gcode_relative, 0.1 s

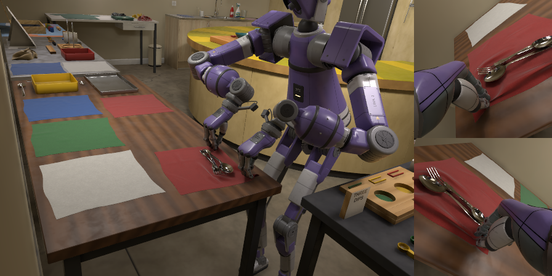R 432 -20 895, 0 0 -100, 100 -8 0, 0, tips 15 39 125, 25 49 125, 6 50 126, -10 43 56. L 453 176 895, 1 0 -100, -100 7 -1, 0, tips 15 -40 125, 21 -50 125, 4 -47 125, -12 -47 122. Base. Camera 1109 815 1409, -55 -72 -41, -81 58 8

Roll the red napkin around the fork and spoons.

T1 G91 G1 X0.8 Y0.3 Z3.1
T2 G91 G1 X0.8 Y0.3 Z3.6
